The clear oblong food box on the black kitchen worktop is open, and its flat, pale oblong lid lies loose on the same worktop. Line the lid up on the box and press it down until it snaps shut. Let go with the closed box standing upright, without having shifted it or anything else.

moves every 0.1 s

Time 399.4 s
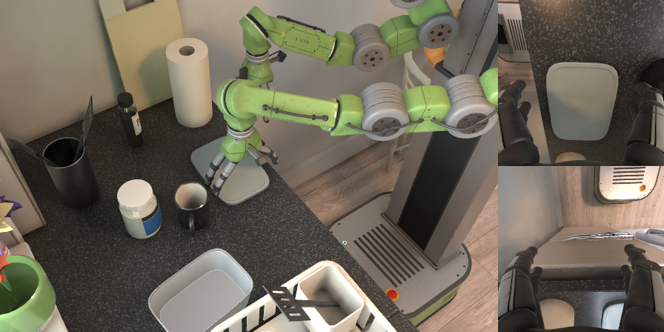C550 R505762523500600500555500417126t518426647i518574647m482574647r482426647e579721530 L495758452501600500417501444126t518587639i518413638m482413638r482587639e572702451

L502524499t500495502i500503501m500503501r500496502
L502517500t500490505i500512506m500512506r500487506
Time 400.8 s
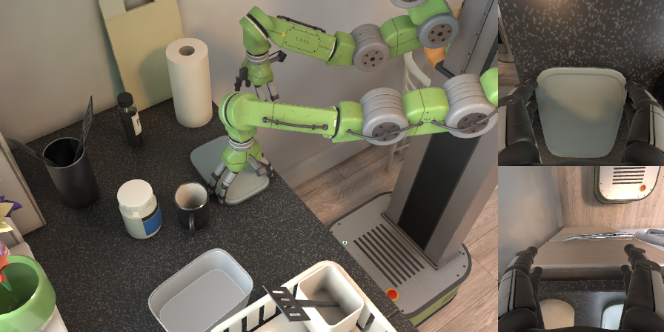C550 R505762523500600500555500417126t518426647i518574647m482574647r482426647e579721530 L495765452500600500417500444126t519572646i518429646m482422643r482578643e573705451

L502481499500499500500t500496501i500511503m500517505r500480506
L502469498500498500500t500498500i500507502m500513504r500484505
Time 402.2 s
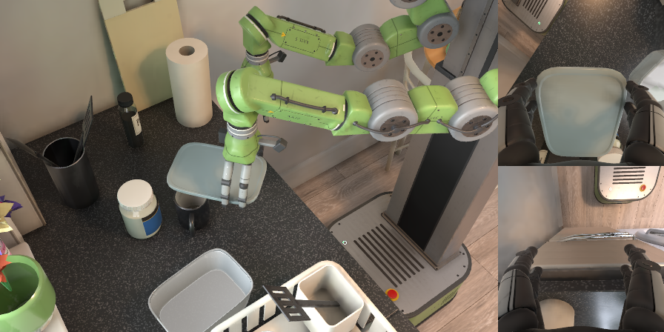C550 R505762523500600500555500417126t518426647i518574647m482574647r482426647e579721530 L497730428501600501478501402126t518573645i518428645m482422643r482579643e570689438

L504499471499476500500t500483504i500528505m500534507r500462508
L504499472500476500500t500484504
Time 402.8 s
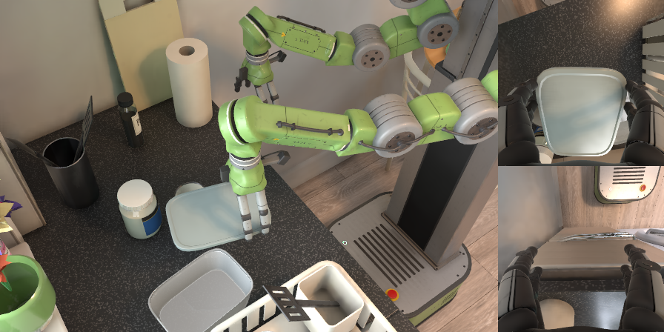C550 R505762523500600500555500417126t518426647i518574647m482574647r482426647e579721530 L498730409500600500534500406126t519572645i518429645m482422643r482579643e570689428

L504506468500477500500t499500500i500504501m500510504r500486505
L504512468500479501500t499498501i500507502m500514505r500482506
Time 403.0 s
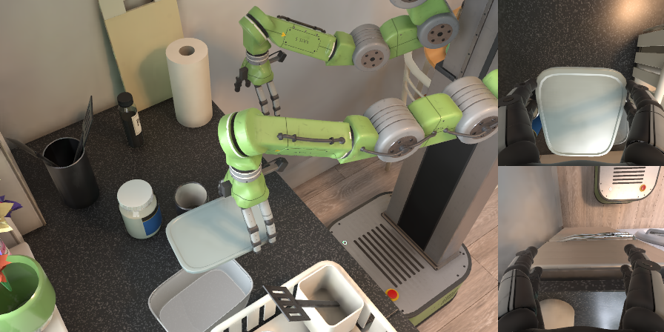C550 R505762523500600500555500417126t518426647i518574647m482574647r482426647e579721530 L499732402501600500550500413126t519573645i518428645m482422643r482579643e570689425

L504516469500482501500t500489503i500520505m500527507r500469508
L504517475500489500500t500484504i500527505m500533507r500463508
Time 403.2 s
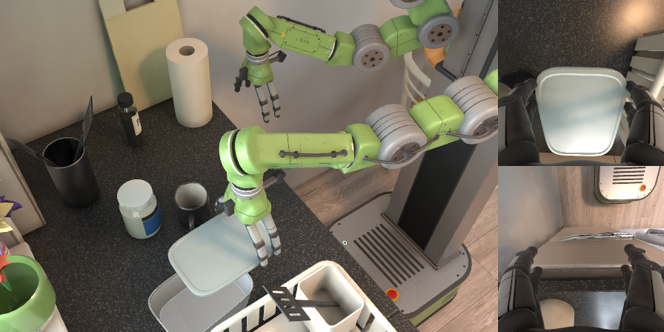C550 R505762523500600500555500417126t518426647i518574647m482574647r482426647e579721530 L499735395500600500562500421126t518573645i518428645m482422643r482579643e570689421

L503515483499494500500i500528505m500534508r500462508
L502509492
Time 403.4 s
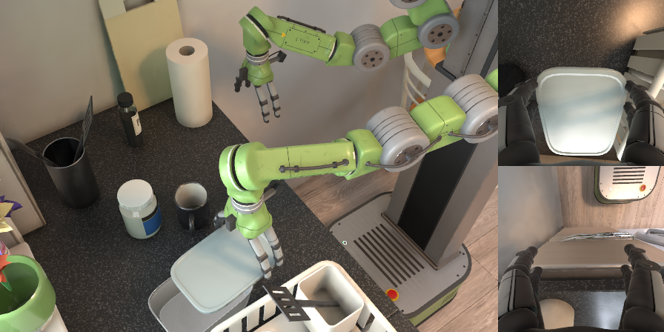C550 R505762523500600500555500417126t518426647i518574647m482574647r482426647e579721530 L500739391501600500566500425126t518572646i518429646m482422643r482578643e570688419

L502502498t500490503i500519505m500526507r500470508
L502499500500500501500t500494502i500514504m500520506r500475507
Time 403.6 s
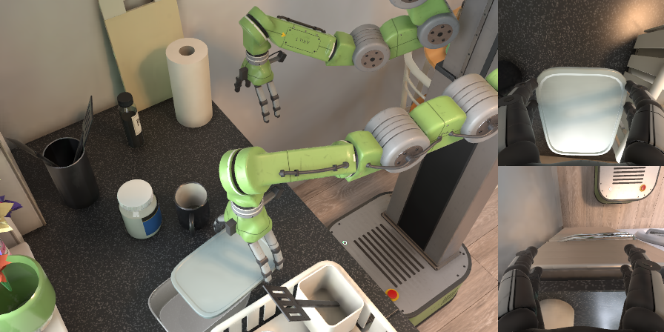C550 R505762523500600500555500417126t518426647i518574647m482574647r482426647e579721530 L499740391501600500566499425126t518572646i518429646m482422643r482578643e571688419

Lt500497501i500509503m500516505r500480506
Lt500495501i500513503m500519506r500476507
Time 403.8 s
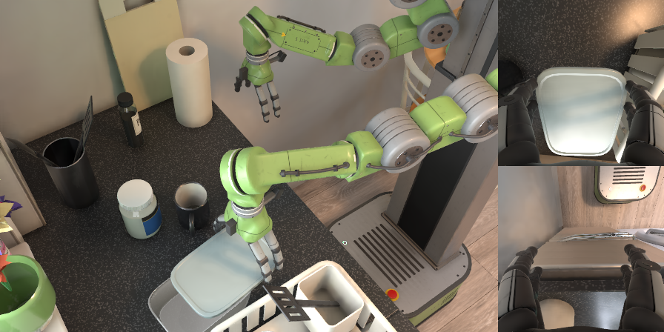C550 R505762523500600500555500417126t518426647i518574647m482574647r482426647e579721530 L499740391500600500566500425126t519573646i518428646m482422643r482579643e571688419

Lt500487503i500524505m500530507r500465508
Lt500485504i500527505m500533508r500462508
L504498501m500533507
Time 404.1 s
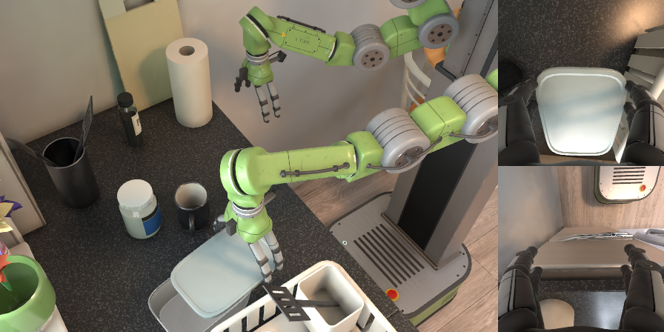C550 R505762523500600500555500417126t518426647i518574647m482574647r482426647e579721530 L499740390500600500566500425126t519572646i518429646m482422643r482578643e571689419

L505498501
Lt499490503i500520505m500526507r500469508
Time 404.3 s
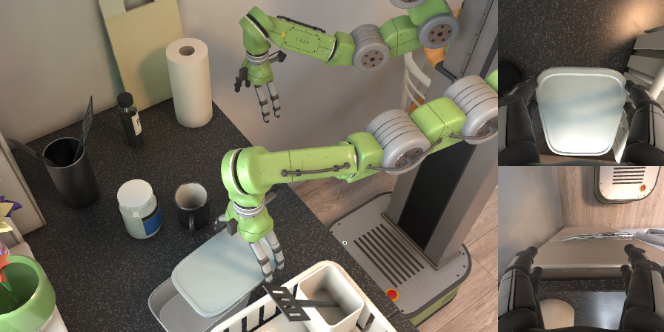C550 R505762523500600500555500417126t518426647i518574647m482574647r482426647e579721530 L500740391500600500566500425126t519572646i518429646m482422643r482578643e571690419

Lt499494501i500514503m500520506r500475507
Lt499497501i500510503m500517506r500479507
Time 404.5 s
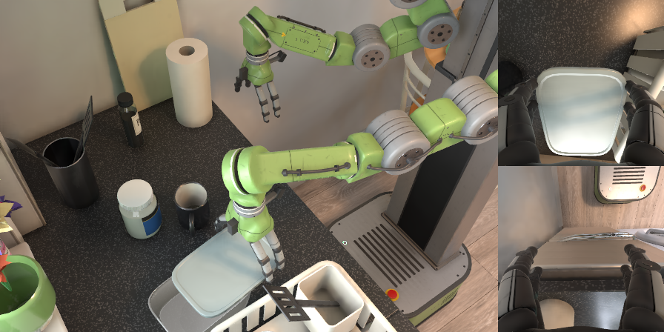C550 R505762523500600500555500417126t518426647i518574647m482574647r482426647e579721530 L500740391500600500566500425126t518572646i518429646m482422643r482579643e571690419

Lt500491502i500519504m500526507r500469508
L502501501t500487504i500524505m500531507r500463508
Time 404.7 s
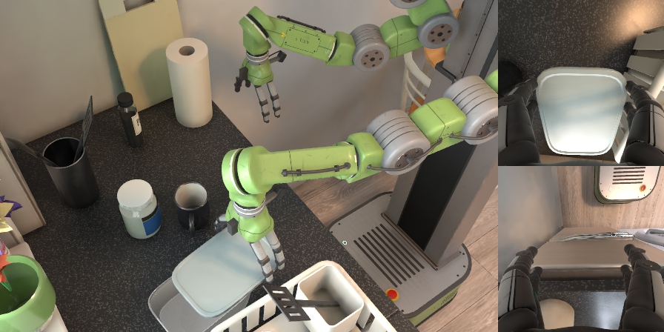C550 R505762523500600500555500417126t518426647i518574647m482574647r482426647e579721530 L500740391500600500566500425126t518573645i518429646m482422643r482579643e571690419

L501507502
L501512502500501500500t500487503r500464508
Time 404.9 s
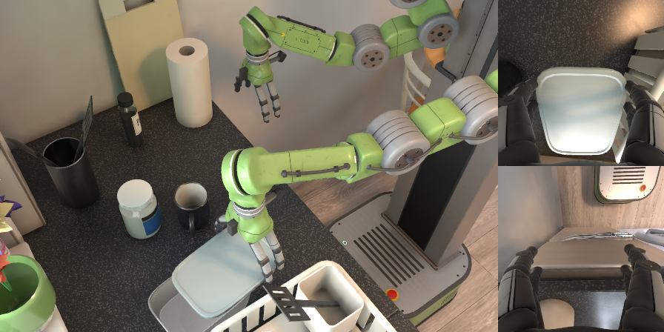C550 R505762523500600500555500417126t518426647i518574647m482574647r482426647e579721530 L500741391500600500566500425126t518572646i518429646m482422643r482578643e571690419

L501512501
L501510501i500525505m500531507r500463508
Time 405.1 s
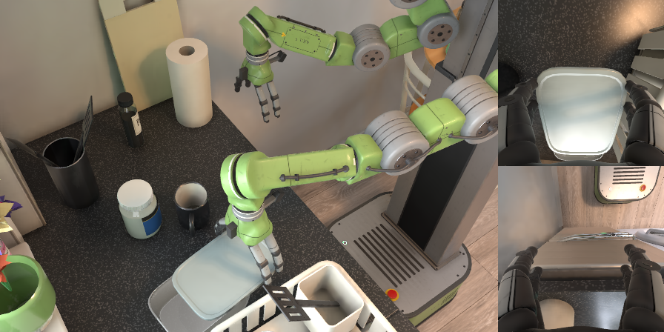C550 R505762523500600500555500417126t518426647i518574647m482574647r482426647e579721530 L500744391501600500566500425126t519572646i518429646m482422643r482578643e571691419

L502508501i500524505
L502506500t500492503i500515504m500519506r500478507
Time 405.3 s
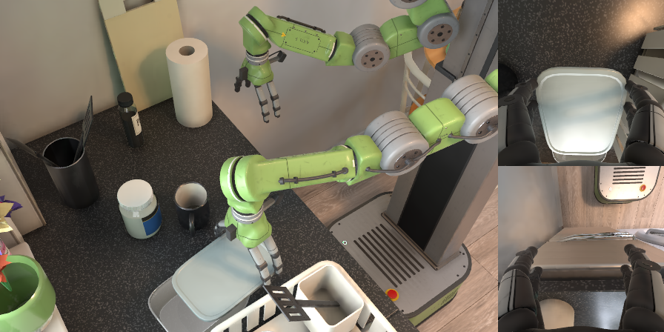C550 R505762523500600500555500417126t518426647i518574647m482574647r482426647e579721530 L499746391500600500566500424126t519572646i518429646m482422643r482578643e571691419

Lt500499501i500502501m500503502r500496502
Lt500501500i500499500m500499500r500501500
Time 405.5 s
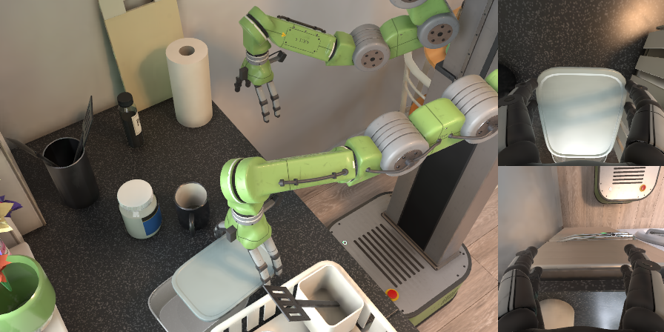C550 R505762523500600500555500417126t518426647i518574647m482574647r482426647e579721530 L499747391500600500566500424126t519573646i518428646m482422643r482579643e571692419

Lt500501500i500499500m500499499r500501499
Lt500502500i500499500m500499498r500502498
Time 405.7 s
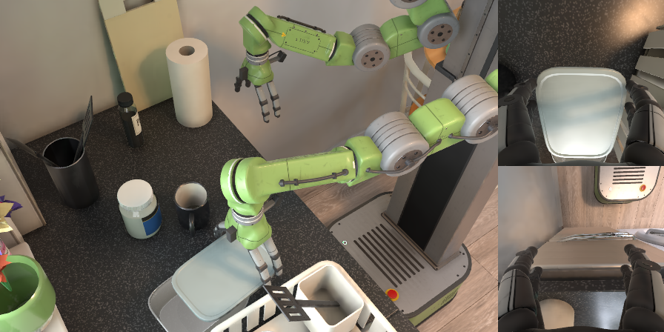C550 R505762523500600500555500417126t518426647i518574647m482574647r482426647e579721530 L499747391500600500566500424126t519574646i518427646m482420643r482581643e571692419

L503499501t500502499i500498500m500498498r500502498
Lt500510495i500490496m500491494r500508494
